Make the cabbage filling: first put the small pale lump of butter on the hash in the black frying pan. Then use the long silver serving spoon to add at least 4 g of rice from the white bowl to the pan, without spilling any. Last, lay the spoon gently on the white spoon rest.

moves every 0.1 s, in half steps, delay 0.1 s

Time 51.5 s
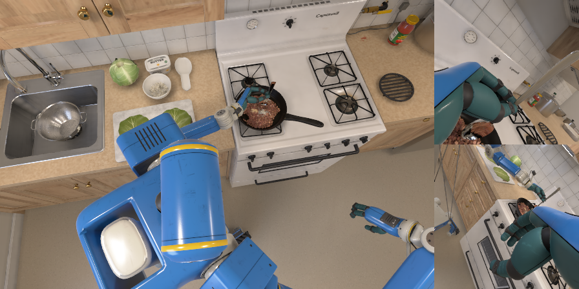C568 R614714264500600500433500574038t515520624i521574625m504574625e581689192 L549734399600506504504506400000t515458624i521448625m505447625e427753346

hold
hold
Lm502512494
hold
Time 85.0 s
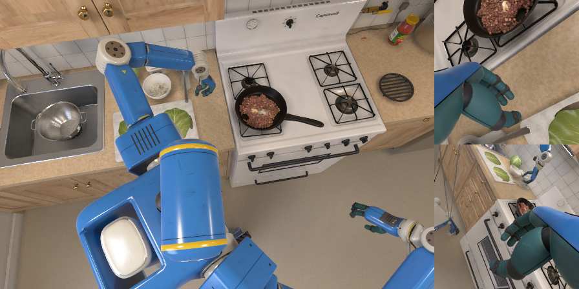C568 R614714265500600500433500574038t515520624i521574625m504574625e581689192 L474752413450586488420449467022t515472624i521434625m504434625e411657387

done
